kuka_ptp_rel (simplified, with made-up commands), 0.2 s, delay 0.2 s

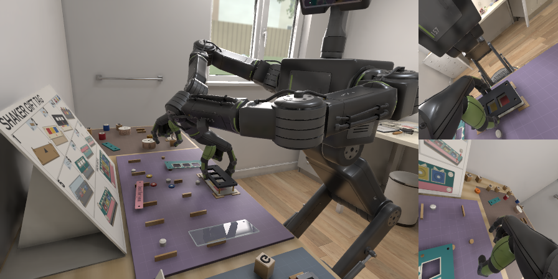R joints 113 42 -127 116 -117 82 -57, 476 -248 56, -1 0 -100, 70 -71 -1, 39, tips 16 11 116, 15 85 119, 6 43 75, -10 40 66, -21 39 60. L joints 82 7 -89 73 116 -103 -111, 390 0 38, -1 2 -100, 100 0 -1, 55, tips 15 -11 125, 24 -81 125, 6 -81 125, -10 -43 56, -22 -42 51. Torso joints 336. Base. Camera 683 568 345, -40 -86 -31, -91 40 5

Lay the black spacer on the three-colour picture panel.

R: GRIP(18.8)
R: SET_thumb({thumb_x 0.1, thumb_y 0.9, thumb_z -0.2})
R: SET_index({index_x 0.4, index_y -2.6, index_z 0.0})
L: PTP_REL {A1 -0.22, A2 -0.02, A3 -0.07, A4 -0.06, A5 -0.20, A6 0.12, A7 -0.11}
L: GRIP(40.5)
